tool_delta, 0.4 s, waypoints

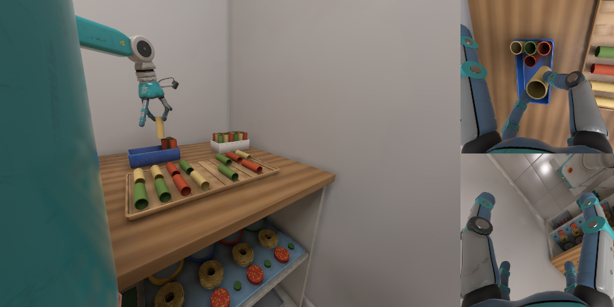R 400 -128 6, 0 100 0, -64 0 77, 126, tips 0 -73 123, 72 0 123, 0 72 123, -72 0 123. L -269 44 593, 4 97 24, 98 0 -17, 24, tips 0 19 123, 93 0 112, 0 -18 123, -95 0 110. Base. Head 50 17. Camera 218, 0 30 96, 100 0 0

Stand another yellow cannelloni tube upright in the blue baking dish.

R499500500t500500500i500500500m500500500 L497499518498508499498t500500500i502500498m500502499r499500499 B500500500 E499500
